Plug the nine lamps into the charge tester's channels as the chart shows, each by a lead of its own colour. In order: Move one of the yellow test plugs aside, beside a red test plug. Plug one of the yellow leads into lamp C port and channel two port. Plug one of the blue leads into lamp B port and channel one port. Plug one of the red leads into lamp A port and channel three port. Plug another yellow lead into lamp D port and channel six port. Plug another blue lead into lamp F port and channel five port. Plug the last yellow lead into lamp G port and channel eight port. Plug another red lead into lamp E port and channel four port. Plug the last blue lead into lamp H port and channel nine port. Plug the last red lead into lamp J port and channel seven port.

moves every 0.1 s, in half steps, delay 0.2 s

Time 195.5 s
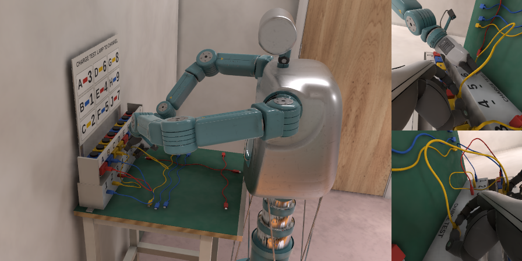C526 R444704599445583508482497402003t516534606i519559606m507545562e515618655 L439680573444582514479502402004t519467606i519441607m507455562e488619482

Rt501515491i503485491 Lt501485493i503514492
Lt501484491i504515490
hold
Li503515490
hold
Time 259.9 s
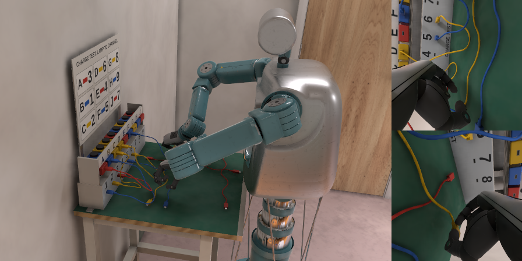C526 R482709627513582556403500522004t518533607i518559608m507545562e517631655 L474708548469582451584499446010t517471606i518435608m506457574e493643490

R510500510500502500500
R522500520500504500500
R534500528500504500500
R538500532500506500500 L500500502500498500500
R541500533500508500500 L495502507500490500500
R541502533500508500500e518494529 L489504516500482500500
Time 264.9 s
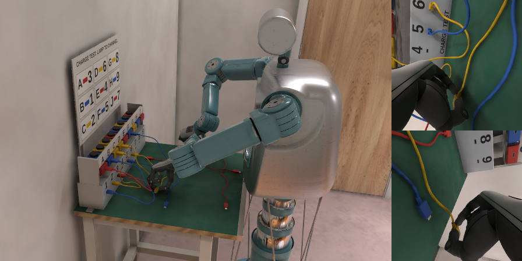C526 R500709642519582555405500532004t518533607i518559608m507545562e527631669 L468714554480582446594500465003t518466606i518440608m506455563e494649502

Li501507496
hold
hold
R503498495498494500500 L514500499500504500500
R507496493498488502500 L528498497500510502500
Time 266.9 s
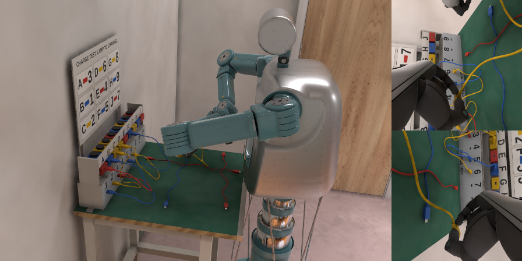C526 R500698633472582550412498453004t517533606i518559608m507545562e544623685 L488682571449581471551502414004t518467606i519441608m506455562e487629502

R450500495500462500500t502515492i503485490e525494514 L454478559500534500500t501491496i501509495
R446502496498462500500t502516491i501484489e518494511 L450482560502532500500t501489495i502511494
R444500496498460500500e509492504 L448482560502532500500t501487493i502512493
R444500496500460500500 L447484563502534500500t502485492i503513492
R444500494500462500500 L447486563500534500500t502484491i503515490
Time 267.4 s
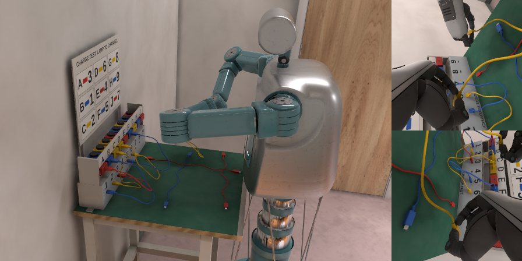C526 R486698631457582537433498426004t518533607i518558608m507545562e550621689 L476675587442581487523501403004t518466606i519441608m506455562e486620502

R442502494498462500500 L444490561500534500500
R442502494498462500500 L444494561502534498500t501484491i500516490
R440506495498462500500 L445508557502530500500t502483491
R437508491500464500500 L450522548502526500500
R437516489500470500500t501515492i503485491 L456534537500520500500
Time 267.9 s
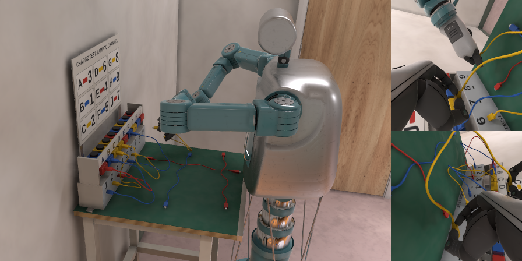C526 R471698629446582520462497407004t518533607i518558608m507545562e542615685 L462672604442581505493501400004t518466606i518441608m506455562e485615509

R440522485500476500500t501514492i503486491 L462536527500514500500e505502536
R447522487500484500500t501515492 L467530520500508500500e506502531
R454516492500490500500t501517490i503484489 L468518514502504500500t501485492i502515491e504500524
R465508498t501515492i503485491 L475508509502502500500t501489495i502511494
R476504500500498500500t500511494i502489493 L480504504t500492497i500508496
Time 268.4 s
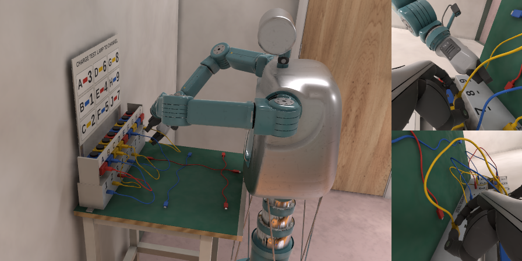C526 R455703626443582507484497401004t518533607i519558608m507545562e530616675 L452680612443581513480501402003t518466606i519441608m506455562e487616517

R486500503t500507496i502492495
L496500501t501493496
hold
hold
hold
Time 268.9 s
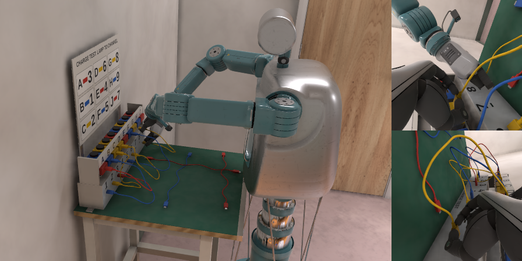C526 R451704626443582506485497401004t518533607i519559608m507545562e527617673 L448680613443581514479502402004t517466607i518441608m506455562e487615519

R498502500500500502500 L497500496497502496500
R494504503 L495498497497504492500
R492502503 L492496499
R492500501 L492498501
R492500499 L494500501
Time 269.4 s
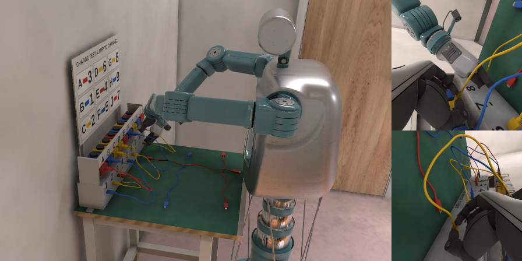C526 R450704626443582506485497401004t518533607i519559608m507545562e527618672 L448680613446583513478501403004t518467606i518441608m506455562e487614520

R492500501 L494500501
R494500501 L494500501
L496500501
R494500501t500509496i501490495 L496500501
Rt501511495i502489494 L494502501t501491496i502509495
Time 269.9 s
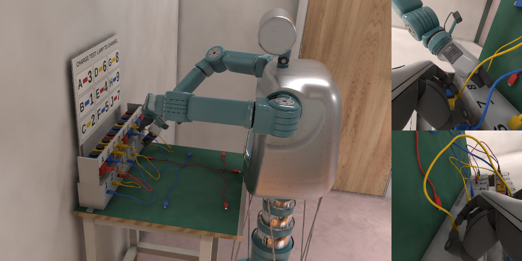C526 R449704626443582506485497401004t518533606i519559608m507545562e527618672 L446680613446583513478501403004t518467606i518441608m506455562e487615520

Rt501512494i502487493 Lt500489495i502510494
Rt501514492i502486491 Lt500487494i502512493
R496500501t501516491i502485490 L496500499t500486493i502513492
Rt501517491i502484490 Lt500484492i503515491
Lt501483491i504516490
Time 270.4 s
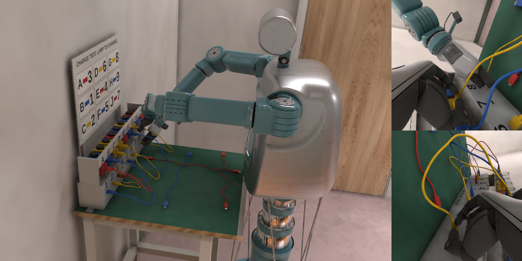C526 R448704627442582506485497401003t518533606i521558608m507545562e526618671 L446680613446583513477501403004t519467606i518441608m506455562e487615521

hold
Li503516490
hold
hold
hold
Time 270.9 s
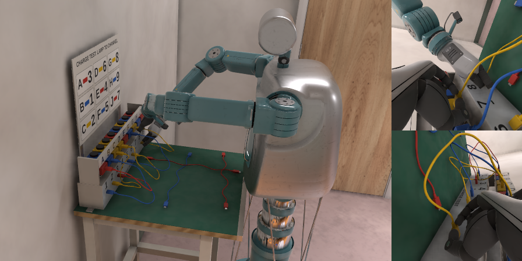C526 R449704626443582506486497401004t518533607i518558608m507545562e526618671 L446680613446583513477501403003t519466606i518441608m506455562e487615520

R492500503 L494502501494500501500
R492500503498500500500 L492502501488502502500
R491500506 L492502501490502502500
R489500506500498502500 L490502500494502501500
hold
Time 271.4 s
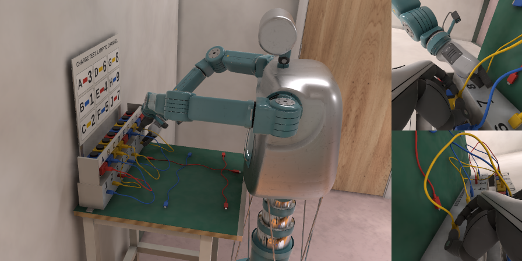C526 R449704626443582505486496401004t518533607i518558608m507545562e526619671 L446680613445583510476496403004t519466606i519441608m506455562e488615523

R489500504 L488502500
R487502506500502500500 L486504501
R485502507
L486502501
R485500507
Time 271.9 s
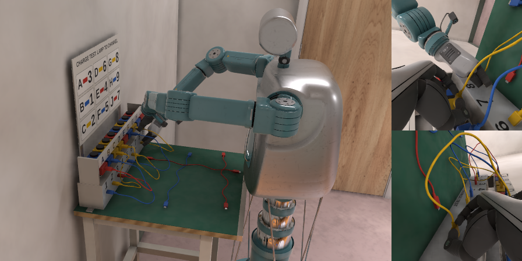C526 R448704626442581505487496401004t519533607i518558608m507545562e526619671 L446680614445583509476495403004t519466606i519441608m506455562e488615523

R485502505 L484502499
R485502505 L483502497
R485502507 L482502499
R485502509 L484502501t498483491
R485502507 L484502499
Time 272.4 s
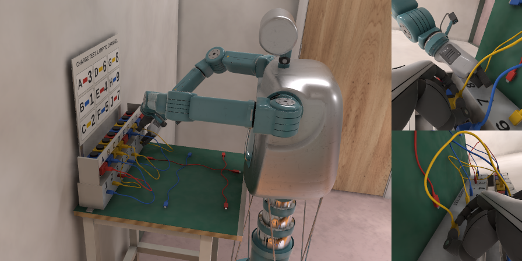C526 R447704626442581505487496401004t520533607i518558608m507545562e526619670 L445680614445583509475495403004t520466606i519441608m506455562e488616524

R485502505 L483502497
R485502507 L483504497
R485502509 L484504499
hold
R485502505 L484502499
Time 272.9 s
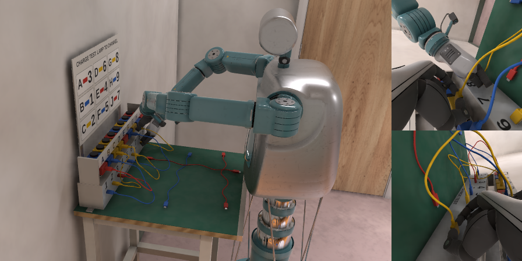C526 R446704627442581505487496401004t520533607i518558608m507545562e525619670 L444680614445583509475495403004t519467607i519441608m506455562e488616524

hold
hold
hold
hold
hold
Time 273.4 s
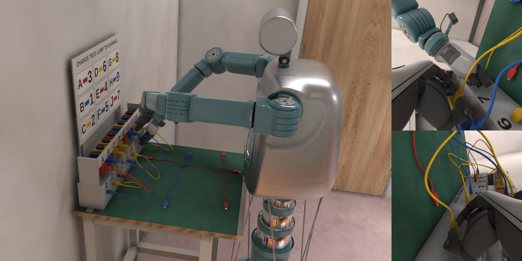C526 R446704627442581505486496401003t520533606i518558608m507545562e525619670 L444680614445583509475495403004t519467607i519441607m506455562e488617524

Rt498516491i503484489
hold
R491502504
hold
hold
hold
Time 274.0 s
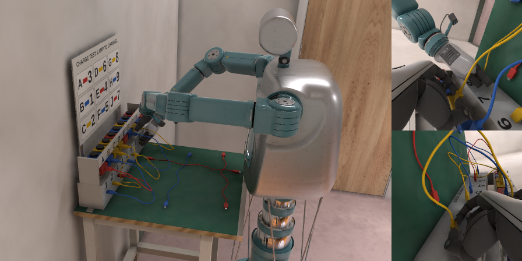C526 R445704627442581505486496401003t519533606i520558608m507545562e525619670 L444680614445583509475495403004t519467607i519441607m506455562e488617524

hold
R494502501 L492502499t499488494i502512493
R496502501 L494502499t499496498i500504498
R498502498 L496502499t500501500i500499500
L500502498t500502500
L506500497t500503501i500498500e500484498
L511500496t500503501i500497500
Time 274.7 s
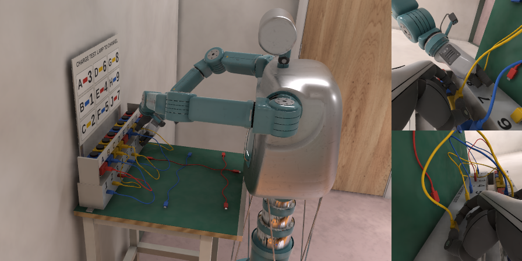C526 R445704627442581505486497401003t518533606i520558608m507545562e525619670 L444680614445583509476494403005t519467606i519440607m506455562e488616524

L516500497t500503500i500496500
L518502497t500501499m500501503
Lt499500499i499498500m500502507
Lm500502508
Lm500501507
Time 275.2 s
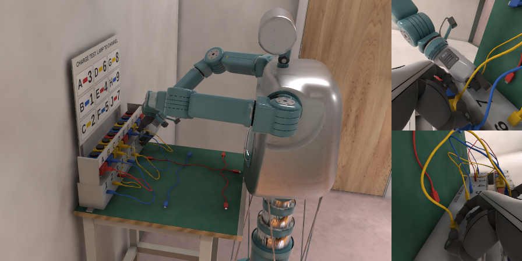C526 R445704627442581505486496401003t518533606i520558608m507545562e525619670 L447680613445583509476495403010t519471607i519436608m506455564e488613523

Lt499500500m500500505
Lm500500504
hold
hold
L498502500
